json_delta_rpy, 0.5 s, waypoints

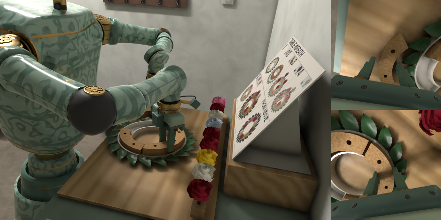R 482 -61 58, 0 0 -100, 72 -69 0, 35. L 364 193 48, 0 0 -100, 15 -99 0, 54. Base. Camera 647 -760 523, -22 87 -44, 96 26 5

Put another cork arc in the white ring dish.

{"right": {"position": {"x": -1.5, "y": 1.1, "z": -9.7}, "rotation": {"roll": 0.0, "pitch": -0.1, "yaw": 0.0}, "grip": 0.49}, "left": {"position": {"x": 0.5, "y": 0.1, "z": -4.5}, "rotation": {"roll": -0.1, "pitch": -0.1, "yaw": 0.0}, "grip": 0.24}, "base": {"forward": 0.2, "left": 0.1, "turn_left": 0.0}}
